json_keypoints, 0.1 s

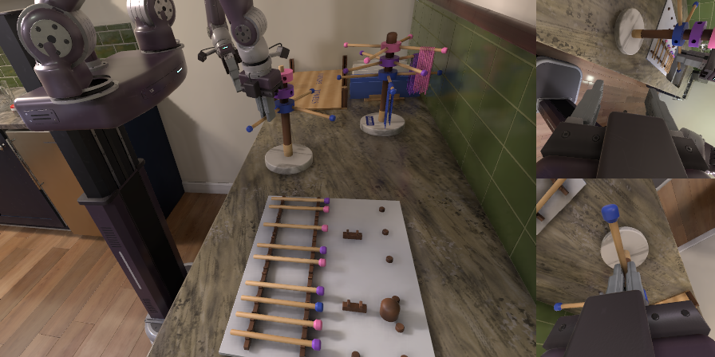R 397 3 192, 5 19 -98, -89 46 5, 8. L 258 266 203, 37 -67 -64, 12 -65 75, 66. Base. Camera 537 -739 508, -18 80 -57, 98 14 -11
{"right": {"points": [391.7, -19.8, 309.6, 409.6, -3.0, 191.3, 385.0, 9.7, 192.7]}, "left": {"points": [212.5, 346.2, 280.5, 262.6, 238.0, 235.3, 252.4, 294.3, 171.1]}, "base": [0.0, 0.0, 0.000]}

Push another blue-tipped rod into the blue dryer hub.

{"right": {"points": [393.8, -15.0, 309.8, 408.4, 3.8, 191.7, 390.7, 12.9, 192.7]}, "left": {"points": [212.8, 346.1, 280.5, 262.8, 237.9, 235.2, 252.6, 294.3, 171.1]}, "base": [0.1, 0.1, 0.000]}
